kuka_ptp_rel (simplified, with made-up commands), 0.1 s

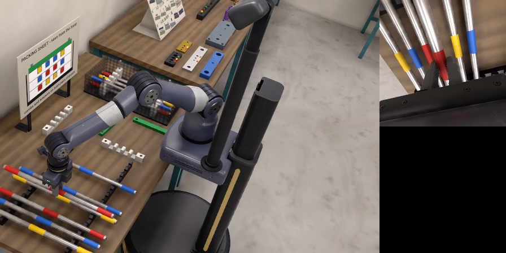R joints -59 69 40 0 70 58, 390 547 919, 0 0 -100, 1 -100 0, 19. Torso joints 573. Base. Camera -166 1386 2137, 14 -76 -64, -91 -35 21

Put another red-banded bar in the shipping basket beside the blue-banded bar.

PTP_REL {A1 0.50, A2 -2.96, A3 2.41, A4 0.00, A5 0.56, A6 -0.50}
GRIP(0.0)
